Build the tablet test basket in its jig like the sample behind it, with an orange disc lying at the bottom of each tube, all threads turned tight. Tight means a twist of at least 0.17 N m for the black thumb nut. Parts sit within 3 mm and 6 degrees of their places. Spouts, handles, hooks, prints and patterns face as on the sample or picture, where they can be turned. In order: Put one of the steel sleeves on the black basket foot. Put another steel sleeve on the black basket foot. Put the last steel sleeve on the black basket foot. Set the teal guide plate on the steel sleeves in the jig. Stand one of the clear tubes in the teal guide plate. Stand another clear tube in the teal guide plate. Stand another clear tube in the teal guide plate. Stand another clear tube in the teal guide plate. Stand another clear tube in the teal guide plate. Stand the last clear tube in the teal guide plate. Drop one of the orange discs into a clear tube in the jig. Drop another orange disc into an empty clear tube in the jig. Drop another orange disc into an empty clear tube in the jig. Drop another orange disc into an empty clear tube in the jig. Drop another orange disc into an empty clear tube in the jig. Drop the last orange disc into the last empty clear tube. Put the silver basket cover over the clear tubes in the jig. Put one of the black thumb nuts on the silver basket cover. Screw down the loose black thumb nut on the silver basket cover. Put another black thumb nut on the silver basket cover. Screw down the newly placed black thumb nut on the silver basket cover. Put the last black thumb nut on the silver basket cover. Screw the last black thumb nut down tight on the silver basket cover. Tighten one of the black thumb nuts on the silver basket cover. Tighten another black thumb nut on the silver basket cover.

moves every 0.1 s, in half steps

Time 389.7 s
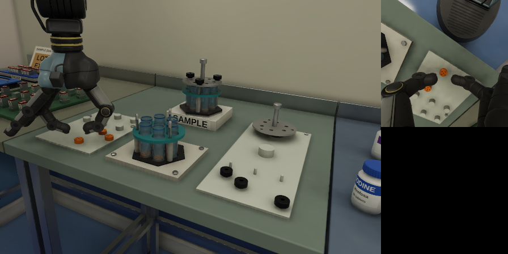C522 R438566395500600500400500493028t500473658i530625657m500524660r470622659e419389437

hold
R500498500
hold
hold
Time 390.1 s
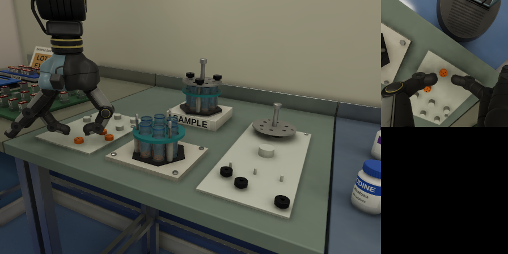C522 R438566395500600500400500492028t500473658i530625657m500524660r470622659e419390437

R502506501
R502514501
R501518498
R500516500
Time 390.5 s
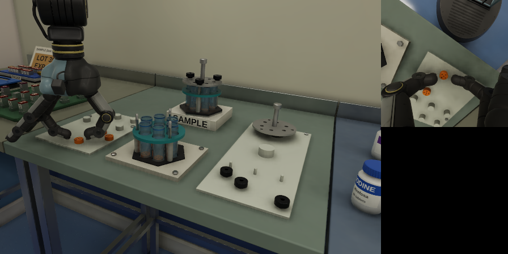C522 R438569395500600500400500492028t500473658i530625657m500524660r470622659e420393437

R502508501
R500502500
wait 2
Rt500502500m500498500r500502498
Rt500505500m500495500
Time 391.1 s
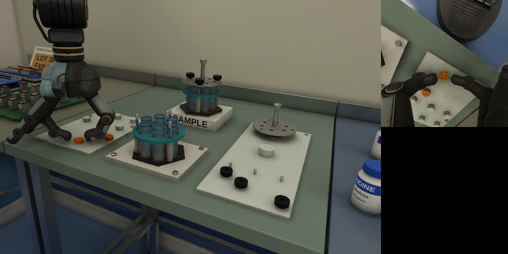C522 R438569396500600500400500492027t500473658i530625657m500524660r470622659e420394437

Rt500505500
Rt500504500m500495500
Rt500503500m500495500
Rt500503500m500495500
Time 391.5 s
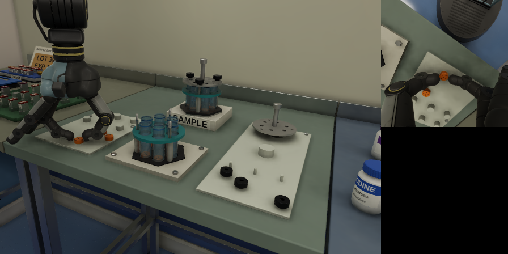C522 R438569395500600500400500492016t500478658i530625657m500518660r470621660e420394437

Rt500504499m500495500
Rt500504499m500495500
Rt500500499m500499499
Rt500502498i500498501m500496497r500501499
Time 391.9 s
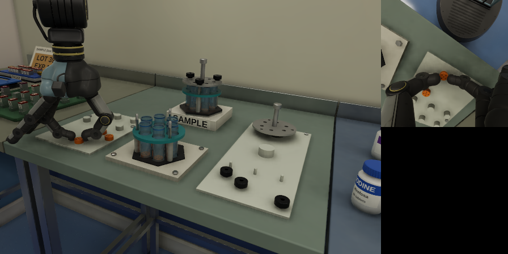C522 R438569395500600500400500492013t500479659i530624657m500515660r470621660e420393437

Rt500504497i500494505m500493496r500497502
Ri500493506r500493505
R500498500t500505497i500492506m500492496r500493506
R500482500i500492506r500495503
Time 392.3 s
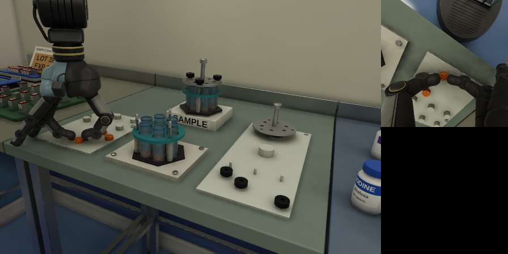C522 R438569395500600500400500492012t500479658i530616664m500515660r470612668e420393437

R504464500i500492506r500497502
R513450499i500492505r500497502
R528444496i500492505r500494504
R556448495i500492505r500495503
